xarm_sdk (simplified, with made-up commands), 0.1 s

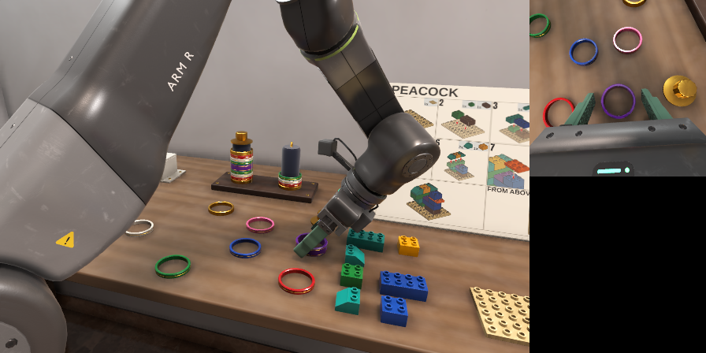R 499 -180 21, 10 57 -82, 98 -19 -1, 76. Base. Camera -57 -248 344, 90 25 -35, 28 -96 2
arm.set_servo_cartesian([498.6, -179.7, 21.0, -179.2, -35.3, 78.8])
arm.set_gripper_position(588)
base.move(0.0, 0.0, 0.0)

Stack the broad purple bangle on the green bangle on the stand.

arm.set_servo_cartesian([497.9, -179.9, 16.4, -179.3, -35.2, 78.8])
base.move(-0.2, -0.1, 0.0)
